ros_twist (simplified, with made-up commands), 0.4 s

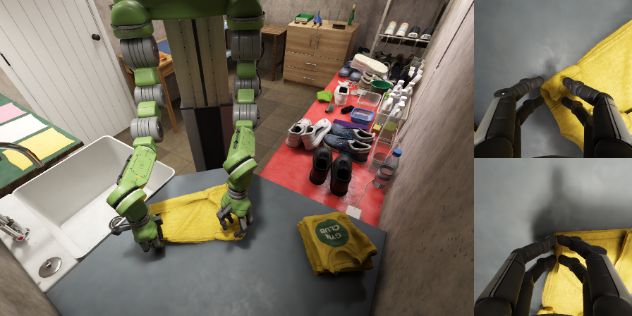R 619 -179 897, 0 0 -100, -98 -21 0, 0, tips 19 -1 146, 18 14 145, -18 15 145, -18 0 146. L 607 90 931, 16 -13 -98, -63 -77 0, 29, tips 18 22 146, 18 -22 147, -18 -22 147, -18 22 147. Base. Camera 998 98 1621, -72 3 -69, 8 100 -5

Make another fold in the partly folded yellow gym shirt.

right_twist: {linear: {x: 0.000, y: 0.000, z: 0.000}, angular: {x: 0.00, y: 0.00, z: 0.00}}
right_gripper: {position: 0.000}
right_thumb: {thumb_x: 0.000, thumb_y: 0.000, thumb_z: 0.000}
right_index: {index_x: 0.000, index_y: 0.000, index_z: 0.000}
right_middle: {middle_x: 0.000, middle_y: 0.000, middle_z: 0.000}
right_ring: {ring_x: 0.000, ring_y: 0.000, ring_z: 0.000}
left_twist: {linear: {x: 0.013, y: 0.014, z: -0.008}, angular: {x: -0.02, y: -0.02, z: 0.58}}
left_gripper: {position: 0.032}
left_thumb: {thumb_x: 0.000, thumb_y: 0.003, thumb_z: 0.000}
left_index: {index_x: 0.000, index_y: 0.000, index_z: 0.000}
left_middle: {middle_x: 0.000, middle_y: 0.000, middle_z: 0.000}
left_ring: {ring_x: 0.000, ring_y: 0.000, ring_z: 0.000}
cmd_vel: {linear: {x: 0.000, y: 0.000}, angular: {z: 0.000}}
